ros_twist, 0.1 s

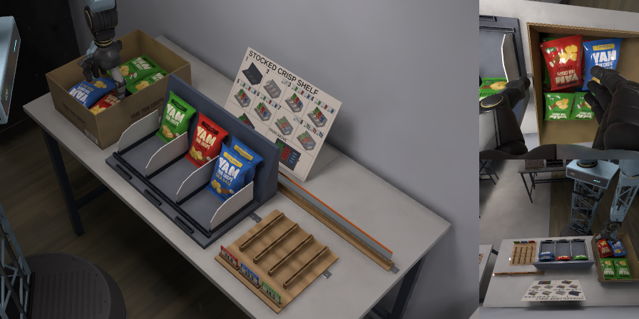R 367 405 179, -8 8 -99, -57 81 11, 111, tips 0 -68 176, 30 66 178, 0 66 178, -30 66 178. Base. Camera 553 -1256 1472, 11 69 -72, 99 -16 0

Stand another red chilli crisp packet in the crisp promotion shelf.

twist: {linear: {x: -0.062, y: 0.089, z: -0.041}, angular: {x: -0.17, y: -0.17, z: 0.31}}
gripper: {position: 0.111}
thumb: {thumb_x: 0.000, thumb_y: 0.000, thumb_z: 0.000}
index: {index_x: 0.000, index_y: 0.000, index_z: 0.000}
middle: {middle_x: 0.000, middle_y: 0.000, middle_z: 0.000}
ring: {ring_x: 0.000, ring_y: 0.000, ring_z: 0.000}
cmd_vel: {linear: {x: 0.000, y: 0.000}, angular: {z: 0.00}}
